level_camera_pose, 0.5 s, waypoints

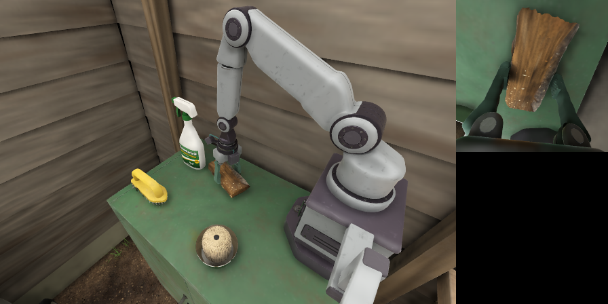R -1 526 498, 1 100 0, 83 -1 56, 73. Camera 556, 0 65 76, 100 0 0
R500631375501600500583499556073

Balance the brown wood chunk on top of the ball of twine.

R498615357501600499583500556063
